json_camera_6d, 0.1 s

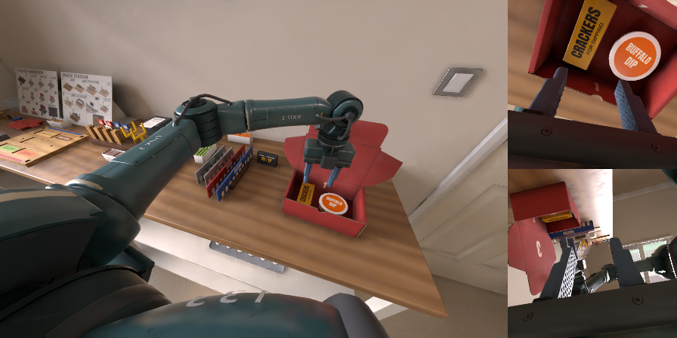R 466 127 271, -81 20 55, -35 60 -72, 40. L 187 32 492, 0 77 64, 98 14 -17, 57. Base. Head 27 40. Camera 476, 0 -77 -64
{"right": {"position": [0.466, 0.127, 0.271], "rotation": [0.475, 0.774, 0.419, -0.347, 0.602, -0.720], "gripper": 0.040}, "left": {"position": [0.187, 0.032, 0.492], "rotation": [0.216, -0.629, 0.747, 0.976, 0.138, -0.166], "gripper": 0.057}, "base": [0.000, 0.000, 0.000], "head": [0.468, 0.699]}

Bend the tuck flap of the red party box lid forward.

{"right": {"position": [0.465, 0.127, 0.271], "rotation": [0.475, 0.774, 0.419, -0.347, 0.602, -0.719], "gripper": 0.040}, "left": {"position": [0.186, 0.032, 0.492], "rotation": [0.216, -0.629, 0.747, 0.976, 0.138, -0.166], "gripper": 0.057}, "base": [0.004, -0.016, 0.027], "head": [0.468, 0.699]}
